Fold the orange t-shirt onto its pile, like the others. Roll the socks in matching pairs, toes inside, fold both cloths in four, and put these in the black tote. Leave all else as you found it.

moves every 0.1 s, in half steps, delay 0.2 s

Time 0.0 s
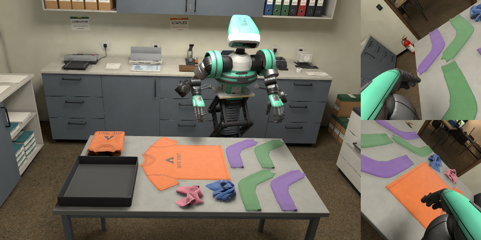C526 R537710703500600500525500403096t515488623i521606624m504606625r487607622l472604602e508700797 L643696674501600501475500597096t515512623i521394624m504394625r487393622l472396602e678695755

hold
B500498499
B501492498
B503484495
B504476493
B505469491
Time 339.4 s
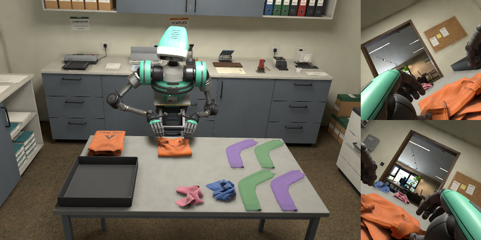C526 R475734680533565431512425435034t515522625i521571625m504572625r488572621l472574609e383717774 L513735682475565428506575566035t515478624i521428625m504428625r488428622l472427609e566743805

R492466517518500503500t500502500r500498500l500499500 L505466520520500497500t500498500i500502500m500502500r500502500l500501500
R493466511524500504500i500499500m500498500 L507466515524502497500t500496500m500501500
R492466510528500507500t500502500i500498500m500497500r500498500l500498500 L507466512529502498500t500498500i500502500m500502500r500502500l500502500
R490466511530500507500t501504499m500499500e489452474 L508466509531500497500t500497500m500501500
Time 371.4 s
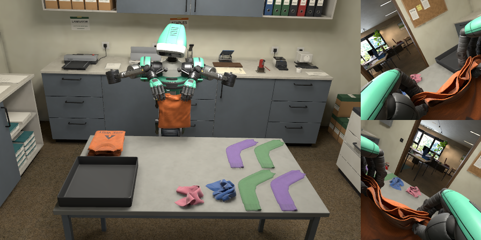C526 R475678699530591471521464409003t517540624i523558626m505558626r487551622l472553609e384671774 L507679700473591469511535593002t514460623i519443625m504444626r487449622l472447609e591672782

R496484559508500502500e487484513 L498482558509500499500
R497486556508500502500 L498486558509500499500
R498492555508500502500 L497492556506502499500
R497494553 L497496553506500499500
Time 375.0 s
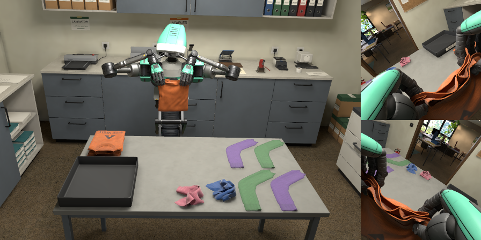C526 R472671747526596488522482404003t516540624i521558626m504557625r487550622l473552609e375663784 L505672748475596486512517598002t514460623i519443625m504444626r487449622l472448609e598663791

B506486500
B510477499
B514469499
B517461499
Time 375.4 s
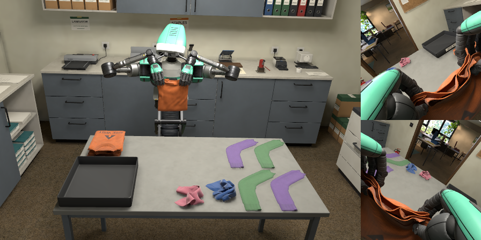C526 R471671747525596488522482404003t516540624i521558626m504557625r487550622l473552609e373663783 L503672747475596486512517598002t514460623i519443625m504444626r487449622l472448609e595663790

B520454499
B522448498
B525443498
B526439498
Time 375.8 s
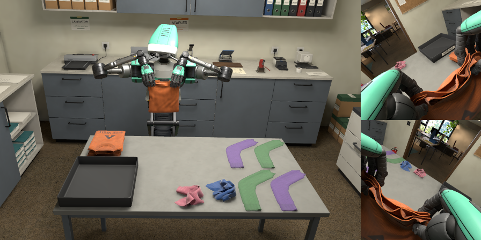C526 R454671739526596488522482404003t516540624i521558626m504557625r487550622l473552609e357663775 L487672739475596486512517598002t514460623i519443625m504444626r487449622l472448609e580663781

B527437498
B528436498
B528436499
B527438499
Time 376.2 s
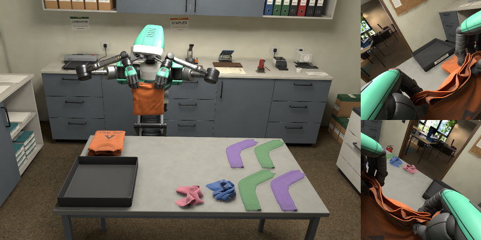C526 R428672726526596488521482404003t516540624i521558626m504557625r487550622l473552609e331663764 L460672727475596486513517598002t514460623i519443625m504444626r487449622l472448609e554663769

B525440498
B524444498
B522449498
B520455499
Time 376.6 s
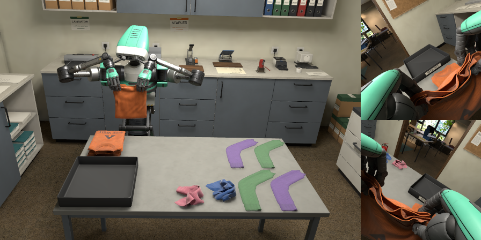C526 R400672714526596488521482404003t516540624i521558626m504557625r487550622l473552609e304663752 L433672714475596487513517598002t514460623i519443625m504444626r487449622l472448609e527663755

B517461499
B513469499
B509478499
B506487500
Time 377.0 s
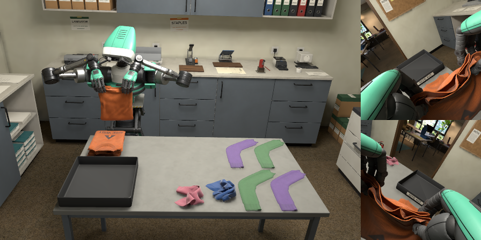C526 R378672703526596488520482404003t516540624i521558626m504557625r487550622l473552609e281663742 L411672703475596487514517598002t514460623i519443625m504444626r487449622l472448609e504663744

B503494500
hold
hold
hold
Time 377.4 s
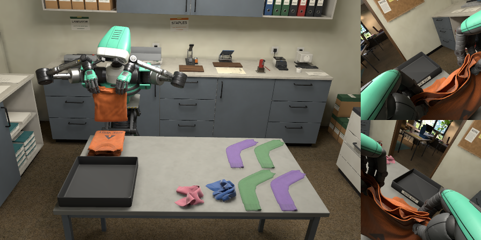C526 R373672701526596488520482404003t516540624i521558626m504557625r487550622l473552609e278663740 L406672701475596487514517598002t514460623i519443625m504444626r487449622l472448609e500663742

hold
hold
hold
hold
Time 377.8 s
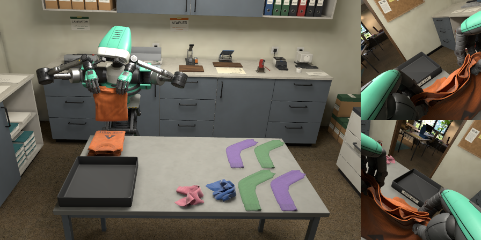C526 R374671702526596488520482404003t516540624i521558626m504557625r487550622l473552609e278663740 L406672701475596487514517598002t514460623i519443625m504444626r487449622l472448609e501663742

hold
B503500500
B511500500
B519500500
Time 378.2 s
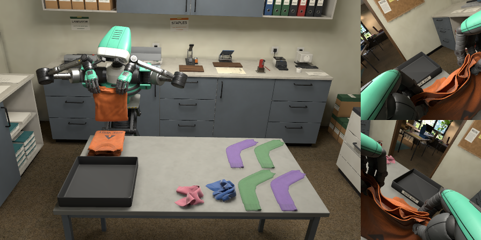C526 R374671702526596488520482404003t516540624i521558626m504557625r487550622l473552609e278663740 L407672701475596487514517598002t514460623i519443625m504444626r487449622l472448609e501663742

B522500500
B518500500
B509500500
hold
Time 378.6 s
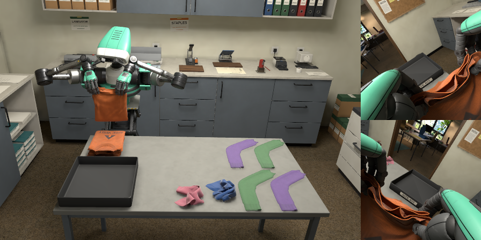C526 R374672693526596488520482404003t516540624i521558626m504557625r487550622l473552609e278663732 L407672693475596487514517598002t514460623i519443625m504444626r487449622l472448609e501663734

hold
hold
hold
hold
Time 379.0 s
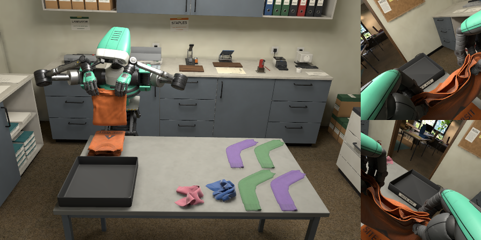C526 R374671693526596488520482404003t516540624i521558626m504557625r487550622l473552609e278663731 L407672693475596487514517598002t514460623i519443625m504444626r487449622l472448609e501663733

hold
hold
hold
hold
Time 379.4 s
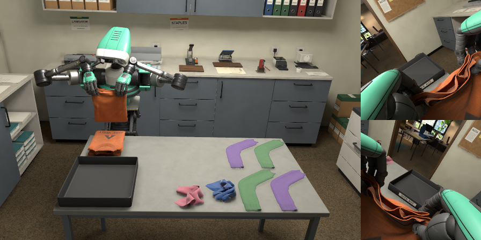C526 R374672692526596488520482404003t516540624i521558626m504557625r487550622l473552609e278663731 L407672692475596487514517598002t514460623i519443625m504444626r487449622l472448609e501663733

hold
hold
hold
hold
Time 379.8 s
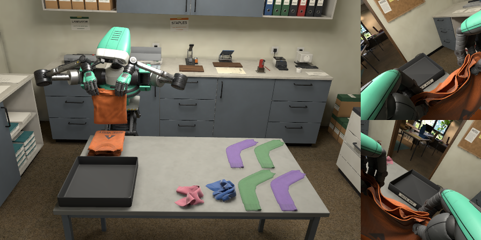C526 R374672693526596488520482404003t516540624i521558626m504557625r487550622l473552609e278663731 L407672692475596487514517598002t514460623i519443625m504444626r487449622l472448609e501663733

hold
hold
hold
hold
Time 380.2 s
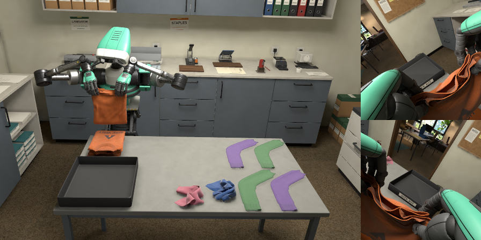C526 R374671693526596488520482404003t516540624i521558626m504557625r487550622l473552609e278663731 L407672693475596487514517598002t514460623i519443625m504444626r487449622l472448609e501663733

hold
hold
hold
hold
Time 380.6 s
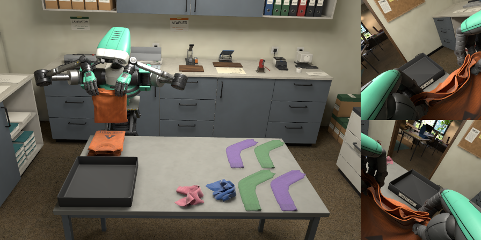C526 R374671693526596488520482404003t516540624i521558626m504557625r487550622l473552609e278663731 L407672693475596487514517598002t514460623i519443625m504444626r487449622l472448609e501663733

hold
hold
hold
hold
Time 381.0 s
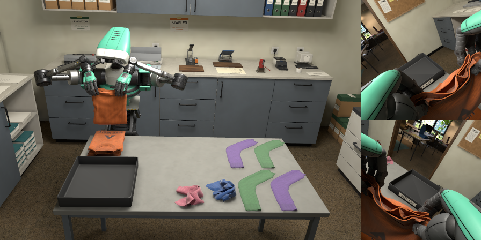C526 R374671693526596488520482404003t516540624i521558626m504557625r487550622l473552609e278663731 L407672693475596487514517598002t514460623i519443625m504444626r487449622l472448609e501663733

hold
hold
hold
hold
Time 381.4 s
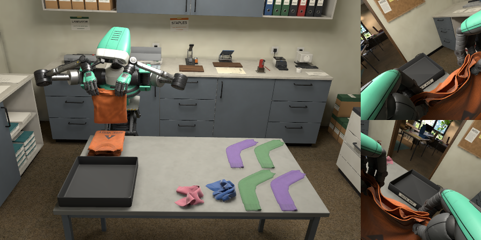C526 R374671693526596488520482404003t516540624i521558626m504557625r487550622l473552609e278663731 L407672693475596487514517598002t514460623i519443625m504444626r487449622l472448609e501663733

hold
hold
hold
hold
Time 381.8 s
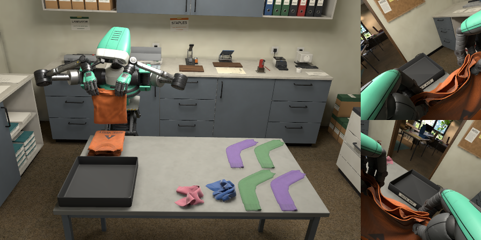C526 R374671693526596488520482404003t516540624i521558626m504557625r487550622l473552609e278663731 L407672693475596487514517598002t514460623i519443625m504444626r487449622l472448609e501663733

hold
hold
hold
R500510500503500501500 L500510500502500499500
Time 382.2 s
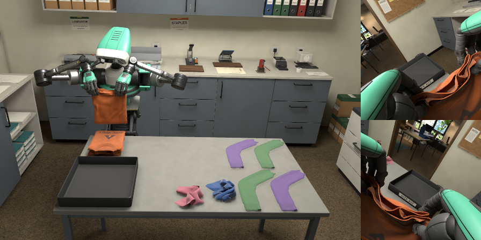C526 R374671693526596488520482404003t516540624i521558626m504557625r487550622l473552609e278663731 L407672693475596487514517598002t514460623i519443625m504444626r487449622l472448609e501663733

R499520498 L500522500504500500500
R501530497506500501500 L500530500506500499500
R500534496508500502500 L501534497506500499500
R501536494508500502500 L501536497506500499500
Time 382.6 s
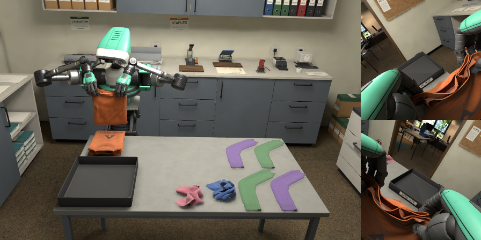C526 R374674693525596489520483403003t516540624i521558626m504557625r487550622l473552609e278664731 L407674693475596488514516598002t514460623i519443625m504444626r487449622l472448609e501664733

R501534494508502502500 L501534497506500499500
R501530497508500502500 L501530497508500498500
R500526496507500503500 L500528496509500499500
R500524493508500502500 L499524494509500499500
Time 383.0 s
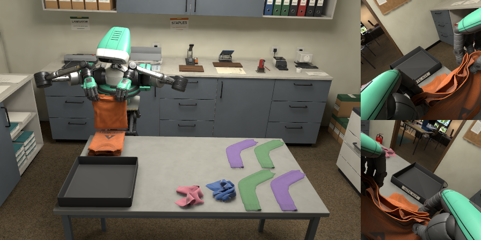C526 R374681692524597495520490403003t516539624i521558626m504557625r487550622l473552609e278667731 L407682692476597493514511598002t514460623i519443625m504444626r487449622l472448609e501667734

R501520490508500502500 L501520490509500499500
R501516483508500502500 L501516483509500499500
R501514476511500503500 L501514476511500498500
R503514470511500503500 L501512471511500498500
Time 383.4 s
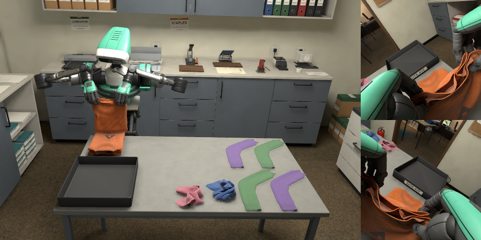C526 R374687690523597500520496402003t516539624i521558626m504557625r487550622l473552609e278669730 L407687691477597499514504599002t514460623i519443625m504444626r487449622l472448609e501669733

R502514468511500503500 L501512467511500498500
R502516468511500503500 L502516468511500498500
R503518470511500503500 L503518470511500498500
R501522471511502503500e512502488 L501520471511500498500e491502489
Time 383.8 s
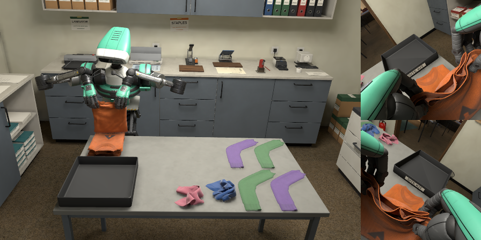C526 R374690685521597508520504402003t516539624i521558626m504557625r487550622l473552609e281670727 L407691685478597507514496599002t514460623i519443625m504444626r487449622l472448609e499671730

R501526471511500503500 L501524471511500498500
R501528471510500501500 L501528471511500498500
R502530473510500501500 L502530473511500498500
R503524477508500502500 L503524477507500500500
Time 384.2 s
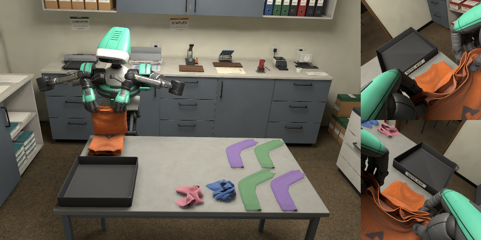C526 R375695678519597517520513403003t516539624i521558626m504557625r487550622l473552609e284671724 L407695679480597515514488598002t514460623i519443625m504444626r487449622l472448609e496672727

R502516485 L502516485504500500500
R500508493 L500508493
R499502498500502500500
L500500500500498500500
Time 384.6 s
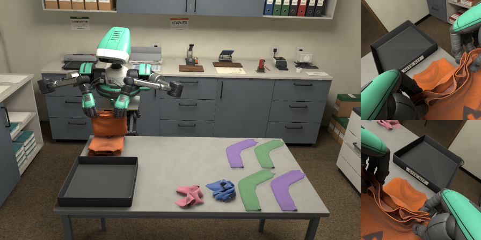C526 R375700674518596523520519404003t516539624i521558626m504557625r487550622l473552609e286673721 L408701674480596521515481597002t514460623i519443625m504444626r488449622l472448609e494674726

hold
hold
hold
hold
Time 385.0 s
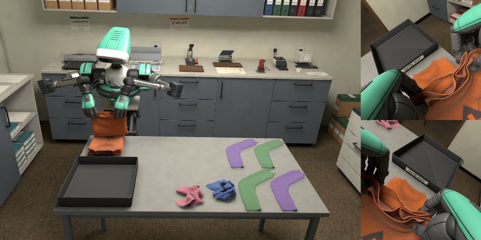C526 R375700673519596522519519404003t516539624i521558626m504557625r487550622l473552609e286673721 L408701674481596522514481597002t514460623i519443625m504444626r488449622l472448609e494674725

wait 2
R500502493503498501500 L500502493503500501500
R501504483506498501500 L501504483504500500500
R502510473508500502500 L500508474508500498500
R502512468509500504500 L502512468511500498500
R502514468511500503500 L502514466509500499500
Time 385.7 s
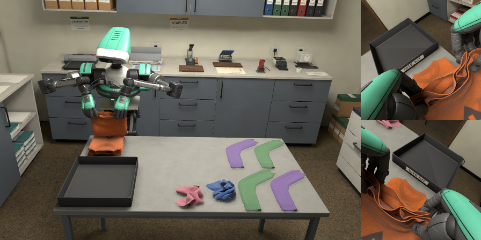C526 R375701671518595525520521404003t516539624i521558626m504557625r487550622l473552609e289673720 L408702672481595524514479597002t514460623i519443625m504444626r488449622l472448609e492674724

R503516467510500501500 L502516468509500499500
R502518468508500502500 L502516468509500499500
R501518471508500502500 L502516468509500499500
R501518471508500502500 L501516471509500499500
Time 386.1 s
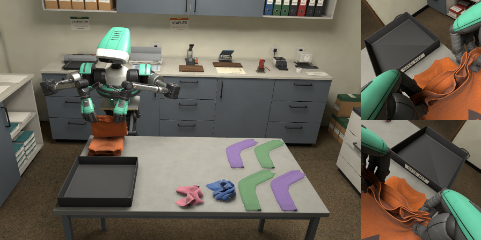C526 R376704665517593532520528406003t516539624i521557626m504557625r487550622l473552609e292674717 L408705666482594530514472595002t514460623i519443625m504444626r488449622l472448609e489675721

R501520471508502502500m501491496 L501518471508500498500
R502520473508502502500 L502522473508500498500
R503522475508500502500 L500522474509500499500
R503524475508500502500e523498488 L501524476509500499500e478498488
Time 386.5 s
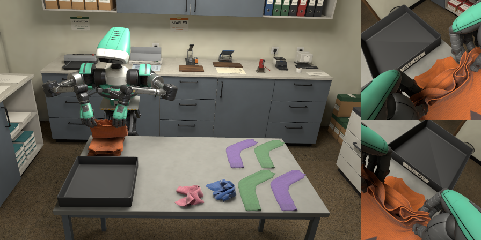C526 R376708659515591538519535408003t516539624i521557626m504557625r487550622l473552609e297675714 L409708659483591537513465593002t514460623i519443625m504444626r488449622l472448609e484676718

R501524476508500502500 L501524476508500498500
R501524476508500502500 L501524476506500499500
R501528478508500502500 L501526478506500499500
R501522483506500501500 L501522483506500499500
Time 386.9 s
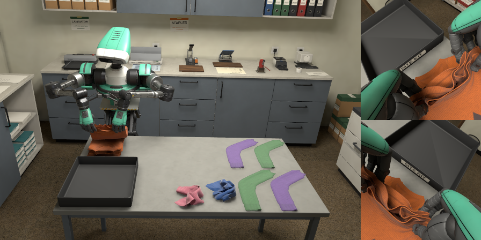C526 R376713653514589544518541411003t516539624i521557626m504557625r487550622l473552609e303676711 L409713654484589543513459590002t514460623i519443625m504444626r488449622l472448609e479676715

R500514488503500501500 L502516487
R500506496
R500502500 L500500500
Ri499481492
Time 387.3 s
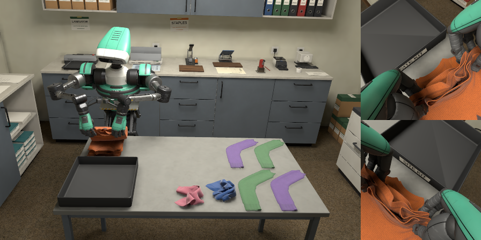C526 R376718649513587548518545413003t516539624i521557626m504557625r487550622l473552609e307677709 L409719650484587547513455588002t514460623i519443625m504444626r488449622l472448609e475678713

hold
hold
hold
hold
hold
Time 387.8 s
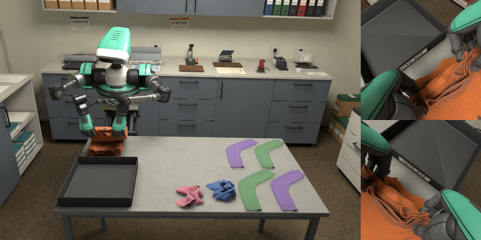C526 R376718649513587548518545413003t516539624i520557626m504557625r487550622l473552609e307677709 L409718650484587546513455588002t514460623i519443625m504444626r488449622l472448609e475678713

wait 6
R501504497503500501500 L500504496503500501500
R500510493504500502500 L499510494504500500500
R498516489506500501500 L498516489506500499500
R497518488506500501500 L497518488506500499500
R500520488508500502500 L497520488509500499500
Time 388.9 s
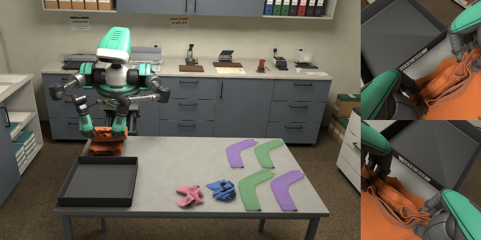C526 R376719649513586549518547413003t516539624i520557626m504557625r487550622l473552609e309678708 L409720649484586548513453587002t514460623i519443625m504444626r488449622l472448609e473679712

R501520490508500502500 L498520489509500499500
R500520488507500503500 L501522490506500499500
R500520488506500501500 L501522490506500499500
R501522490506500501500 L499520491506500499500
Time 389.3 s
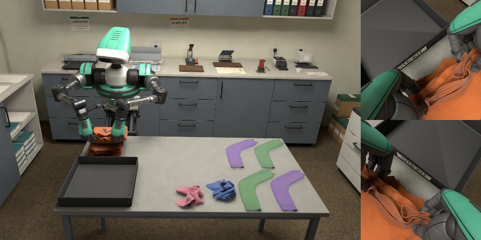C526 R376724646512583554517552416003t516539624i520557626m504557625r487550622l473552609e314679707 L409724647485583554512448584002t514460623i519443625m504444626r488449622l472448609e467680710

R500522493506500501500 L499520491506500499500
R500522493506500501500 L499522491504500500500
R500522493506500501500 L501522490504500500500
R501518494506500501500 L500516493504500500500
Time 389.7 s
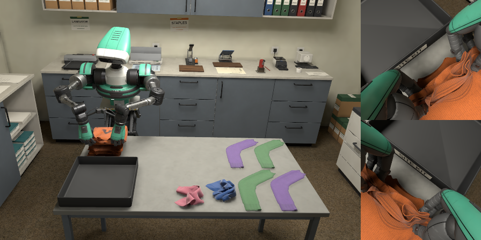C526 R376727644511581557517555418003t516539624i520557626m504557625r487550622l473552609e318680706 L409728645486581557512444582002t515460623i519443625m504444626r488449622l472448609e464681709

R500514496504500502500 L500512496503500498500
hold
R499508498 Lr500501500
L502504499
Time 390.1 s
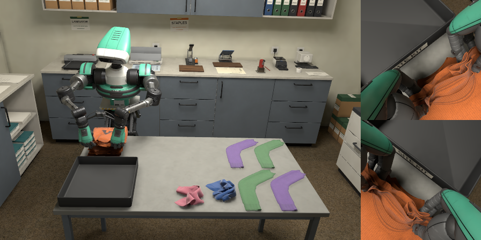C526 R376731643510579561516559421003t516539624i520557626m504557625r487550622l473552609e323681705 L409732643486579560512442580002t515460623i519443625m504445625r488449622l472448609e459682708

hold
R500504500500500500500
R500500500t502523491i500485495m500493497r500502500l499502500 L500498500t503479492i501513496m501507497r500499500l500498500
R500496500t500508497i501494498m500498499r500506500l500506500 L501494502t501494498i501504499m500501499r500494500l500495500
R499494503t499496500i501501499m500502499r500510500l500507500 L502492503t500504501i501498500m500496500r500494499l500493500
R499492506t499497500i501500499m500501499r500506500l500506500 L503490505i500499500m500497500r500493499l501495500
